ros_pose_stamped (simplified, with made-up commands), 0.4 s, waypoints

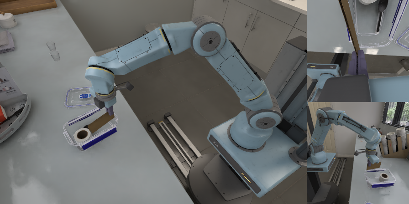R 580 -279 140, 0 -1 -100, 30 -95 1, 1. Camera 682 217 714, -35 -59 -73, -87 49 2
pose: {position: {x: 0.5798, y: -0.2785, z: 0.1403}, orientation: {x: 0.989, y: 0.150, z: 0.001, w: 0.005}}
gripper: {position: 0.0015}

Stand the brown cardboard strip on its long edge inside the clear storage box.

pose: {position: {x: 0.5983, y: -0.2781, z: 0.1304}, orientation: {x: 0.993, y: 0.114, z: 0.004, w: 0.007}}
gripper: {position: 0.0003}
